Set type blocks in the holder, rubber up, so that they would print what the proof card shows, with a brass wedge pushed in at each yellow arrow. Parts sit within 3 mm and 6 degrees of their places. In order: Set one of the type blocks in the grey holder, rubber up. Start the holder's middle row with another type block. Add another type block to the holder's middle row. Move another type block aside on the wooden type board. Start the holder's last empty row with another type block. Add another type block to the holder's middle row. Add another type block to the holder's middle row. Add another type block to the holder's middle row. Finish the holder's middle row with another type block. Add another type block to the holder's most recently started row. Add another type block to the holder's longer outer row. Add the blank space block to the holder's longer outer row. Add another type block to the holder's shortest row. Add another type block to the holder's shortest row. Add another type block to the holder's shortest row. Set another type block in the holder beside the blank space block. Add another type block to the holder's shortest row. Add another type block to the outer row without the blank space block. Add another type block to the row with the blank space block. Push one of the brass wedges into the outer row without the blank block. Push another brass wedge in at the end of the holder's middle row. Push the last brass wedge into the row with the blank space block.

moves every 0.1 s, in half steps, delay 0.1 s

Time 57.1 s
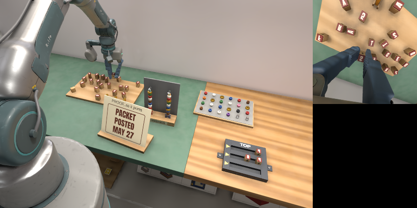C541 R451657487500600500400500510015e441533412

R570508497
R548516497
R524528498
R506538499
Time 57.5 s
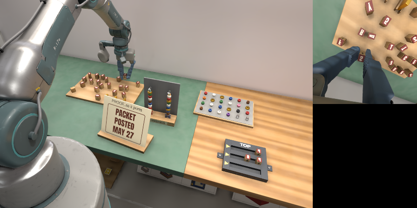C541 R464658487499600500401499510015e449537413

R498536498
R498524498
R498512496
hold
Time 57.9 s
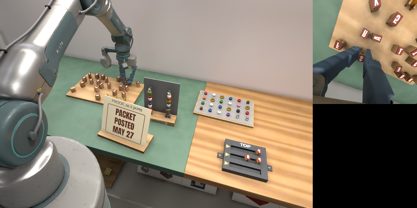C541 R466666487500600500400500510015e450542415

hold
hold
hold
R498496498500500498510
R500496498500500498505
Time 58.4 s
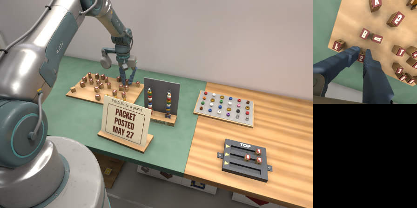C541 R466667487500600500401500510015e450542415

hold
hold
R498498498
hold
R496498498
